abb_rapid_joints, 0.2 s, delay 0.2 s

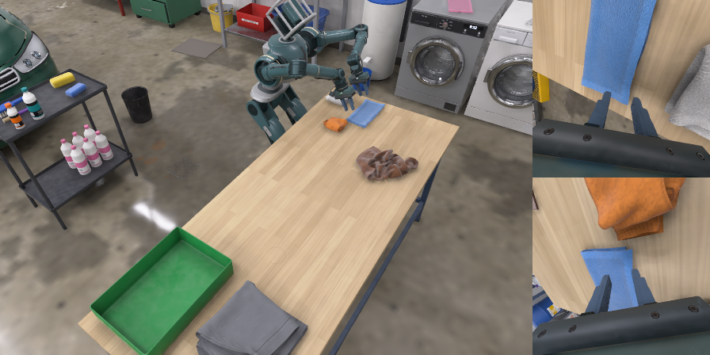R joints 120 20 -122 108 -97 60 -1, 497 -62 64, 45 0 -90, -90 0 -45, 34. L joints 101 38 -100 113 71 -77 -11, 494 121 65, 44 -1 -90, -90 -1 -44, 34. Torso joints 263. Base. Camera 1280 -1814 1350, -45 56 -69, 80 60 -4
T_ROB_R: MoveAbsJ [119.7,20.2,-122.0,107.8,-97.0,59.6,-1.3], vmax, fine, tool0;
T_ROB_R: g_MoveTo 34.2;
T_ROB_L: MoveAbsJ [101.0,38.1,-100.2,113.4,70.9,-76.7,-10.8], vmax, fine, tool0;
T_ROB_L: g_MoveTo 34.4;
Set_torso [263.2];
Set_base [0.0,0.0,0.0];

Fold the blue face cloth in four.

T_ROB_R: MoveAbsJ [120.9,22.4,-120.3,106.7,-90.9,61.5,-7.8], vmax, fine, tool0;
T_ROB_L: MoveAbsJ [102.5,36.4,-99.3,109.6,76.7,-78.6,-8.2], vmax, fine, tool0;
Set_base [0.1,-0.2,0.0];
